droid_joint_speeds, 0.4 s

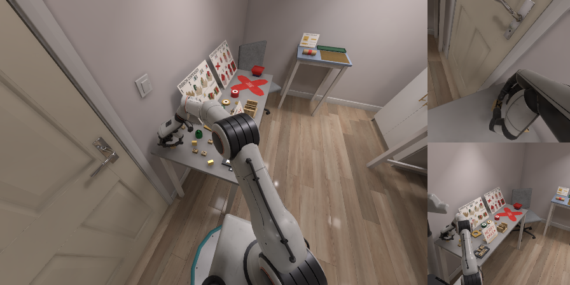R joints -46 50 68 23 71 -117, 444 591 34, 0 1 -100, -53 85 1, 10, tips 25 43 155, 25 88 157, 9 61 98, -14 57 88, -30 56 79. Torso joints 460. Base. Camera 14 184 721, 60 21 -77, 33 -95 0

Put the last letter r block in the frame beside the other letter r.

[0.03, -0.63, 0.66, 0.25, -0.65, 0.87, 1.00, 0.001, 0.005, -0.002, 0.000, -0.005, -0.002, 0.000, 0.002, -0.011, -0.001, 0.003, -0.011, -0.002, 0.003, -0.008, 0.000, 0.000, 0.000, 0.000]
